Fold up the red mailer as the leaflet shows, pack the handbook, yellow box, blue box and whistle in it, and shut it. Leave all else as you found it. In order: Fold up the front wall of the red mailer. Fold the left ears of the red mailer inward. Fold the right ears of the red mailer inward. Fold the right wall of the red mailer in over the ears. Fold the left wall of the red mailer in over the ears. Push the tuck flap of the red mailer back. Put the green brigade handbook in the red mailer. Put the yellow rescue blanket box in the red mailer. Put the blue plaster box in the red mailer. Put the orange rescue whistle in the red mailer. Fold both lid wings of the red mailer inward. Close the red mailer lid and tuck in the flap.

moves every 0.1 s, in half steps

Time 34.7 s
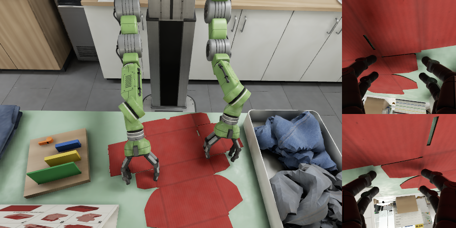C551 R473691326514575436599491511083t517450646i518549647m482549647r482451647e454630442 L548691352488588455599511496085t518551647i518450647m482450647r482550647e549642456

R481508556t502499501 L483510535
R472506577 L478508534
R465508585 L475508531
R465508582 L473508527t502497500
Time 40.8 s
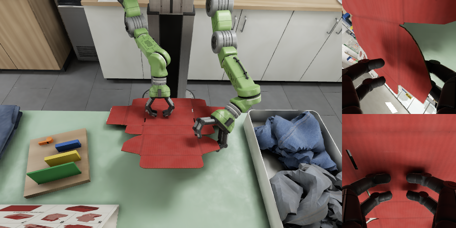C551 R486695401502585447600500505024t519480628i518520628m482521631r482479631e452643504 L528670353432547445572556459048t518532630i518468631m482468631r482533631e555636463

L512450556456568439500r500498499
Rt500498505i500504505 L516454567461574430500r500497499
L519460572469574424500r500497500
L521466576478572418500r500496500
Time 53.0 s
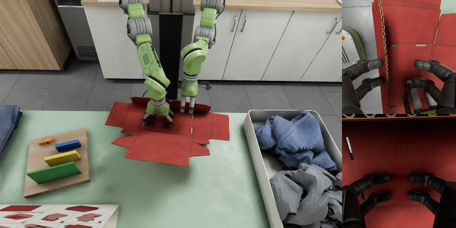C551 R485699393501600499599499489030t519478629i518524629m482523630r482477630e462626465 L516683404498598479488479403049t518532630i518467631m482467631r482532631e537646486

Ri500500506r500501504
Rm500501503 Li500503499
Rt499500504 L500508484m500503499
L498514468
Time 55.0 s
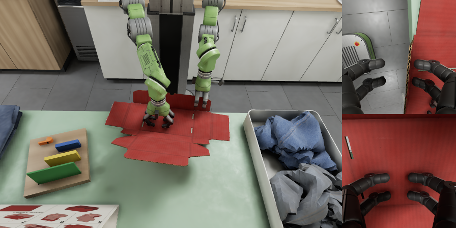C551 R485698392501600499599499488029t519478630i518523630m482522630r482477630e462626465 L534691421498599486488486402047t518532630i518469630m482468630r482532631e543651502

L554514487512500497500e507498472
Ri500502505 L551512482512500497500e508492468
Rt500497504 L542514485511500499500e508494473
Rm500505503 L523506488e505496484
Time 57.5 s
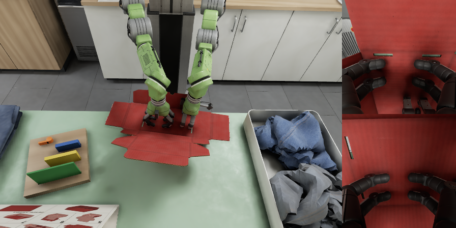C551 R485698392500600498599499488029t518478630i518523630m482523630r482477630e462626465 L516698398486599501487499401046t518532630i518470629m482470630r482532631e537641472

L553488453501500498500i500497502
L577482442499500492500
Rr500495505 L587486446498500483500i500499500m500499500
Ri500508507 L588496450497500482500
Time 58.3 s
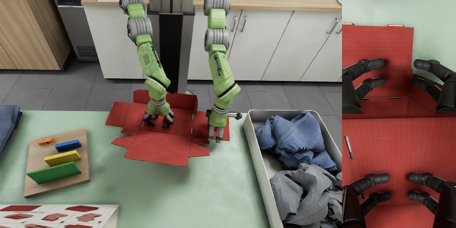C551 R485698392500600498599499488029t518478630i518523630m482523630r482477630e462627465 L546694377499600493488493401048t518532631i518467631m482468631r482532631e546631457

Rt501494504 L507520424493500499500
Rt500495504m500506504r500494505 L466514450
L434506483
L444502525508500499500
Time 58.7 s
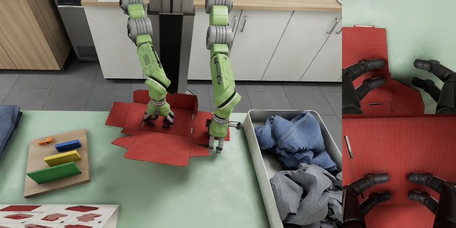C551 R485698392500600498599499488029t519477630i518522630m482524630r482477630e462627465 L542697368499600490488490401048t518532631i518467631m482468631r482532631e544624449

Ri500510507 L479494555520500498500
L501492572518500497500
L501496582
Ri500511507 L485498580e496564576
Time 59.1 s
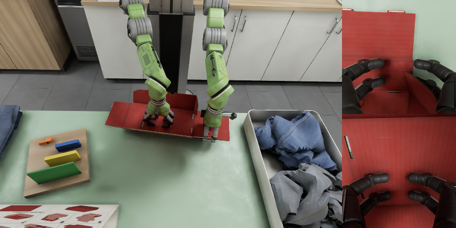C551 R485698392500600498599500488029t519477630i518522630m482524630r482477630e462626465 L540693382500600498488498401048t518532631i518467631m482468631r482536631e543632459

Ri500511508 L465506572504502501500r500496499e490550564
L440508549506502512500r500496499e489530542
Rt499495505m500505505 L421510532507500526500r500496499e491514524
Ri500512508r500493506 L417508505507500523500
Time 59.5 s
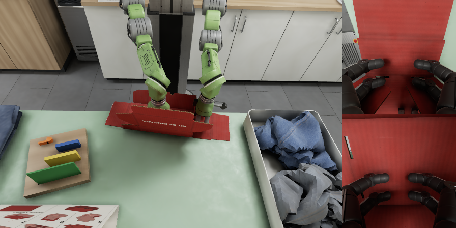C551 R485698392500600498599499488029t519477630i518522630m482524630r482477630e462627465 L529694394491600500488499401048t518532631i518467631m482468631r482532630e541640469

L421504480
Rm500505504r500493505 L438512463
R494554511 L457528461
Rt500495504i500513507 L478528470
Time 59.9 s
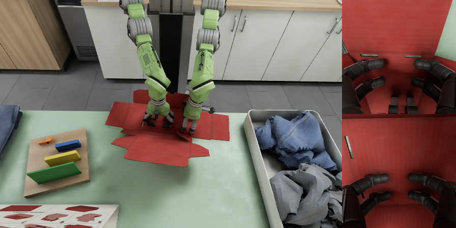C551 R485698392500600498599499488029t518477630i518522630m482524631r482477631e462626465 L516696390487599502488501401048t518532631i518467631m482468631r482530630e537636463

L491518485r500501501
Rt500496504r500492505 L497504510498500493500t500501500i500501500
L497500536498500483500r500502500
L497510533498500480500r500502500
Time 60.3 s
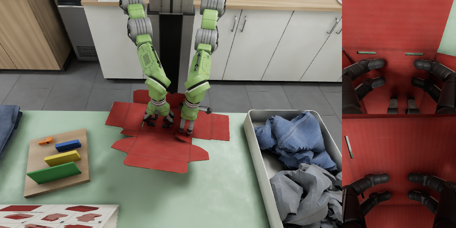C551 R485698392500600498599499488029t518477630i518522630m482523631r482477631e462626465 L515697392492600501488500401048t518532631i518468630m482468631r482531631e535637466

L498530519498500483500
Ri500514507 L499534504500500490500
Rt500496503m500504503 L500536500
L500536500i500499502r500501501
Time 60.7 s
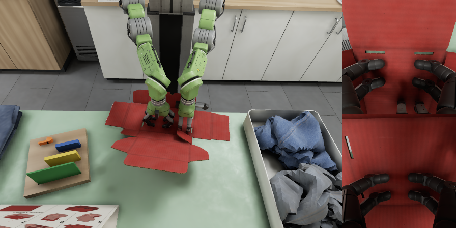C551 R485698392500600498599499488029t518477630i518522630m482524631r482478631e462626465 L515698395500600499488499401048t518532630i518468629m482468629r482532629e533639469

L502536501
Ri500515507r500491504 Li500499503m500500503r500501502
Lt500500502
R494550511t500494503i500517507m500506503r500489504 Li500499504m500500504r500502503
R494520511t500487505i500524506m500513503r500482504
R493480512t500483505i500528505m500516503r500478503 Li500499504m500500504r500502503
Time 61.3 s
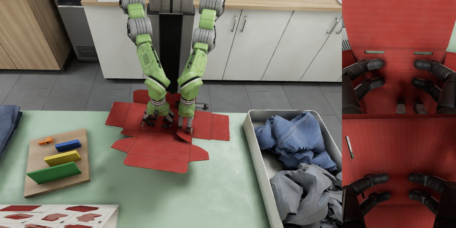C551 R485698393500600499599499488037t518474632i518527632m482527632r482473632e462626465 L515698395500600499488499401048t518531630i518467629m482467629r482531629e533639468

R479440517502490501500t501485503i500526503m500514501r500481502 Lt500501502i500500504m500500504
R460408524500476500500t500499499i500500499m500500499r500501500 Lr500504503
R436416538500454500500t500512496i500477495m500486497r500518496 Li500501505m500502505r500505504
R421440544500432500500t500507496i500485496m500494498r500510497 Lt500503502
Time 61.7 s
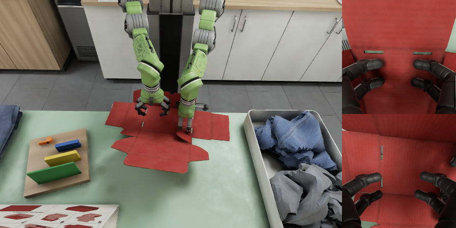C551 R479685398500600500600500500065t519463634i518544634m482536633r482461634e457625473 L515698394500600500488500401048t518530630i518466629m482466629r482530629e533639468

R424464550500422503500t500505498i500489500m500493499r500509499 Lt500503502i500501505m500502505r500506504
R436476554499418504500t500498500i500501499m500503500r500498500 Lt500503502
R451488558499418504500m500503499 Lm500502504
R458494562499418504500r500497499 Lr500506503
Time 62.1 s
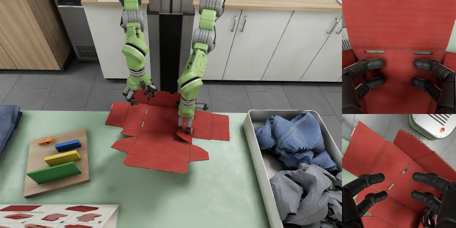C551 R463676411500600497581502558046t519468631i518531631m482531631r482470631e451628486 L515698394500600500488500401048t518531631i518468630m482467630r482531630e533639468

R464500564499420504500t500500499 Lt500503501
R467502563498420506500t500500499 Lr500507503
R469504565496420505500e487532574 Lt500504501e501508508
R470506563498422503500e488532572 Li500500504e501506508
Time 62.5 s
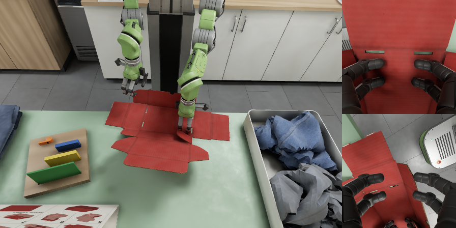C551 R456676425499600494536506593047t519468631i518532631m482532630r482468631e448634502 L515698395500600500488500401048t518532631i518468630m482468631r482531630e533638468

R479540545500446503500
R492580519502476501500 Lt500502501r500507503
R499590492
R498572473504500501500 Lr500507503
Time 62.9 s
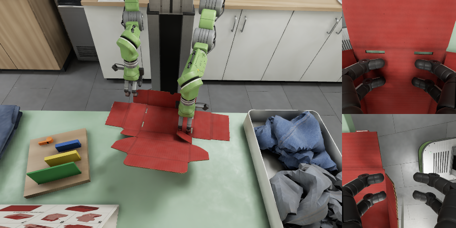C551 R454688432500600493512507599048t519468630i518532631m482532630r482468631e447641510 L515698395500600500488500401049t518533631i518468631m482468631r482531630e533638468

R498542473 Lt500501501i500499504
R500518484
Lr500508504
Lt500500502i500499504
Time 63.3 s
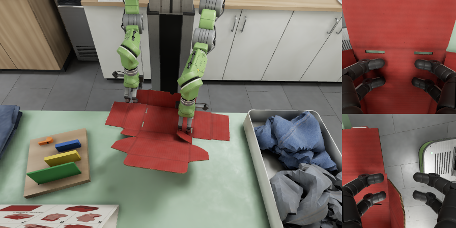C551 R453693429499600495512505599048t519468630i518532631m482532630r482468631e447643507 L515698395500600500488500401049t518533631i518468631m482468631r482531630e533638468

Lm500500504
Li500498504
R501504493 Lt500500501
R500506490
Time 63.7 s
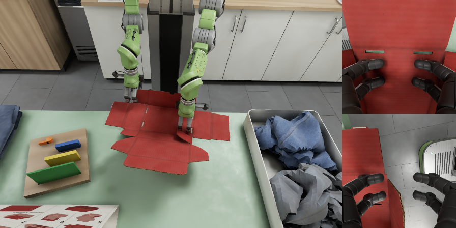C551 R453693429499600494512506599048t519468630i518532631m482532630r482468631e447643507 L515698394500600500488500401049t518532631i518468631m482467631r482531631e533638468

R502508488 Lt500500501i500499503m500501503r500509503
R502506488
Lt500499501
Li500499503
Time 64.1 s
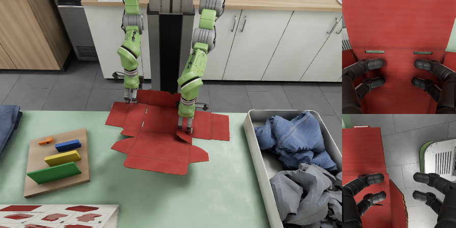C551 R453694428499600494512506599048t519468630i518532631m482532630r482468631e447643506 L515698394500600500488500401049t518532631i518467631m482467631r482531631e533638468

hold
Lr500509503
R500504490
R494504457507500498500
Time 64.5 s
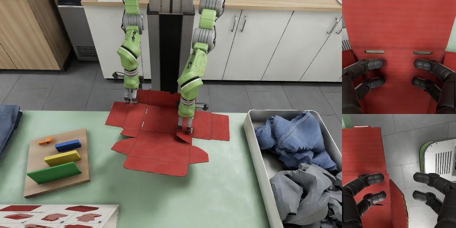C551 R453694428499600494512506599048t519468630i518532631m482532630r482468631e447643506 L515698394500600500488500401049t518532631i518467631m482467631r482532631e533638468

R487506420511502499500 Lr500509503
R489504402510502500500 Lt499499501
R498504403
R517500414 Lm500502503
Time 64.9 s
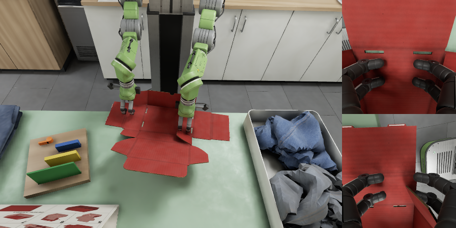C551 R451694411500600501513499599048t519468630i518532631m482534630r482468631e448639486 L514698394500600500487500401048t518531631i518467631m482467631r482532631e533638468

R539500429500500497500m500497500
R564502446497500485500 Li500500503
R578506460496500473500m500497500
R580512480496500479500
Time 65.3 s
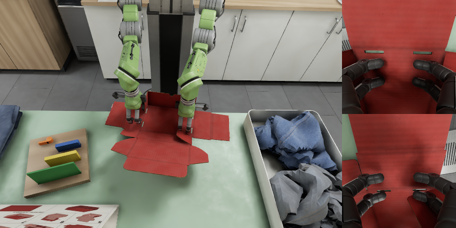C551 R463694399510600500513499599048t519468630i518532631m482532631r482468631e450636475 L514698394500600500487500401048t518531631i518467631m482467631r482532631e533638468

R572516496m500498500
R555522518 Lt501500502
R536522532
R518516525 Lm500503503
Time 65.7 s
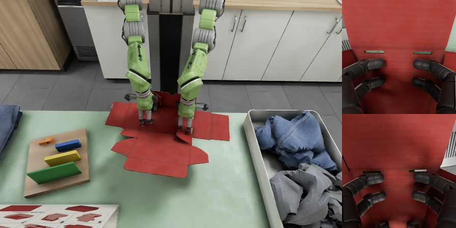C551 R475697402513599498513500599047t519468630i518531631m482530631r482468631e453638478 L514698394500600500487500401048t518530631i518467631m482467631r482532631e533638468

R501508506m500501500 Lt501500501m500503502
R467496481 Lt501501501i500501503r500508503
R432484461502500504500i500502501 Lt500501501
R410482459502500510500m500502500
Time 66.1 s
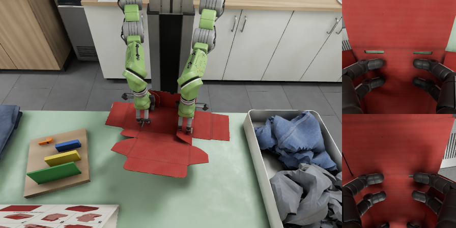C551 R469696401513599498513500599048t519468630i518532631m482531630r482468631e451637477 L514698394500600499487499401047t519530631i518467630m482467630r482533631e533638468

R403490471502500517500 Li500501503r500507503
R403498471498500519500
R409502460492500517500 Lt500502501m500503502
R412506447488500511500
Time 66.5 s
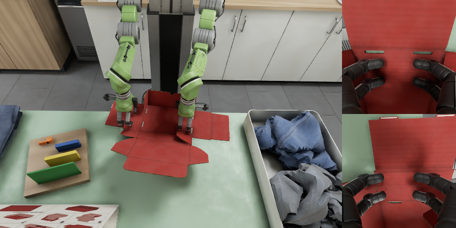C551 R449694394502600497513503599048t519468630i518532631m482532630r482468631e447635472 L514698394500600499487499401047t519530631i518467630m482467630r482533630e533638469

R422510438487500507500 Lr500506503
R449514429489500504500 Li500501503m500503503
R485516429
R532512447
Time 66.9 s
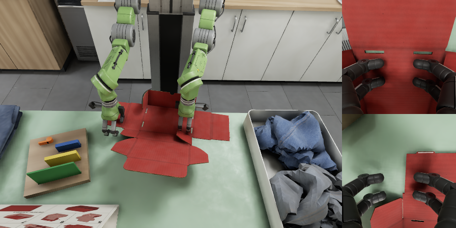C551 R437696382499600491512509599048t519468630i518532631m482532630r482468631e443633463 L514698394500600499487499401047t519531631i518467630m482467630r482533630e533638469

R566506476500500500500 Lt499502502m500504503
R558498526511500499500 Lr500505504
R532492569520500498500
R518492586517500498500
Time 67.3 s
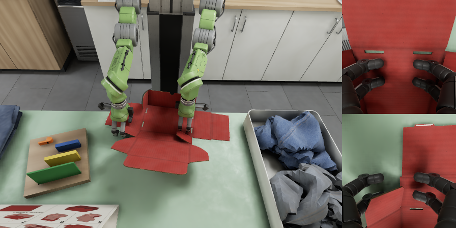C551 R447695386500600497513503599048t519468630i518532631m482532630r482466631e447632464 L514698394500600499487499401047t518530631i518467630m482467630r482533630e533638469

R522496584508500499500
R536498570
R555506557504500498500r500505500
R575508532501498486500r500505500 Lt500502501
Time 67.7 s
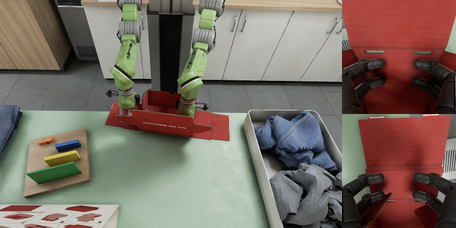C551 R454693401501600499513501599048t519468630i518532631m482532630r482466631e449636477 L514698394500600499487499401047t518531631i518467630m482467630r482533631e533638469

R587510510498498473500r500504500
R580504480500500477500 Lt501503501r500504503
R567502454 Li500502503
R548514446r500501499
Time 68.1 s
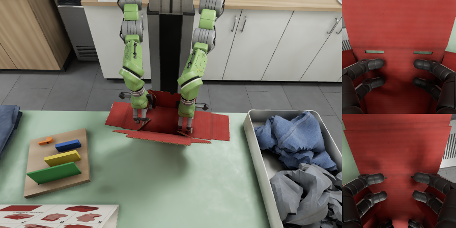C551 R471694399514599498513500599048t519468630i518532631m482532630r482470631e452635475 L514698394500600499487499401048t519532631i518468630m482468630r482533631e533638469

R531530455
R512528472
R503512490499498502500r500499500 Lt500501501r500503503
R501482518500500516500r500498500
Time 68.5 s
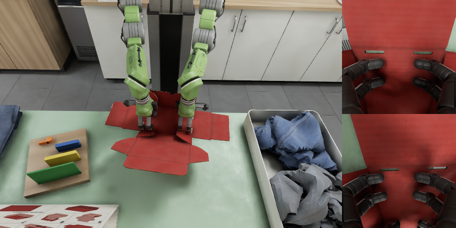C551 R475697394513599499513500599048t519468630i518533631m482532630r482470630e454634469 L514698394500600499487499401048t519532631i518468630m482468630r482533631e533638469

R504454539503500528500i500499500r500498501
R503430531500500523500r500498501e516492525
R498420512494500511500r500498501 Lr500503504
R494418498493500502500r500499500 Lr500502504
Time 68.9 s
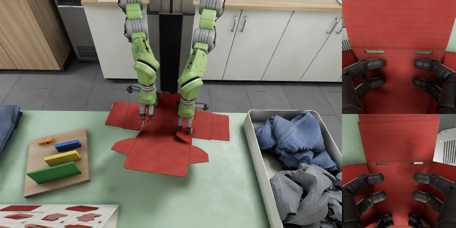C551 R475684400500600497513503599048t519468630i518532631m482532630r482468631e456633475 L514698394499600499487499401048t519532631i518467630m482468630r482533631e533638468

R494422495493500502500 Lt499501502
R497452495
R499484494 Lt499501501
Li500502503
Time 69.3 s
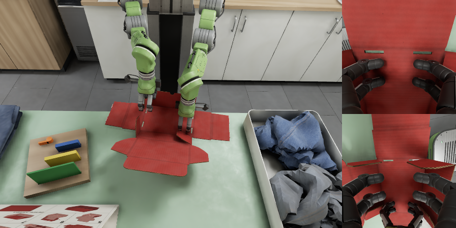C551 R474673400499600493513507599048t519468630i518532631m482532630r482468631e456629476 L514698394500600499487499401048t518531631i518467631m482468631r482533631e533638469

Lt500501501r500502503
hold
hold
hold
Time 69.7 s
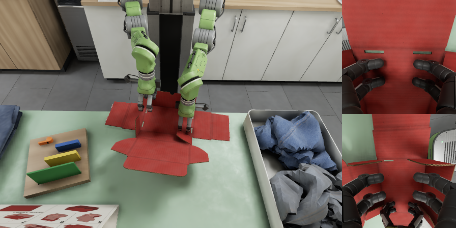C551 R474673400499600493513507599048t519468630i518532631m482532630r482468631e456629475 L514698394500600499487499401048t518531631i518467631m482468631r482532631e533638469

R493504479500528497500t500503500i500497500m500496500r500503500 Lt501501501i500503503
R486502460498558493500t500508500i500491500m500491500r500509500
R482502452496572492500t500501500i500498499m500497499r500503499
R482502452498572493500t500508497i500487495m500488495r500513495 Lr500502502
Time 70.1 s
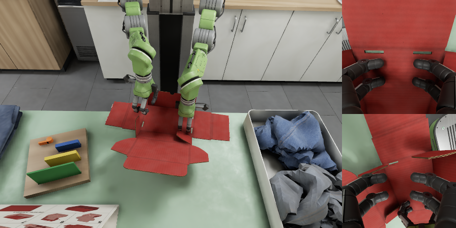C551 R471673394500600492544507589037t519473630i518527631m482526630r482473631e456627472 L514698394500600499487499401048t519531631i518467631m482468631r482532631e533638469

R483502453498572493500t500504500i500496500m500497500r500504500
R483500453497570495500t500503501i500496502m500497502r500504502
R481502454495570493500t500501502m500500503
R482502455495570493500t500502501i500499501r500501501
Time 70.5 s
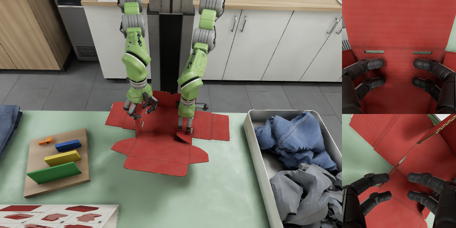C551 R467672385500599490583506556029t519477631i518522631m482522631r482478631e455623466 L514698394500600499487499401048t519531631i518467631m482468631r482532631e533638468

R482502455498572493500t500506497i500489495m500489495r500511495 Lm500504502
R483500453498572493500t500501500i500500499m500499500r500500499 Lt499501501
R483500453495572493500r500498501 Li500504502
R485506455497566495500t500498501i500505502
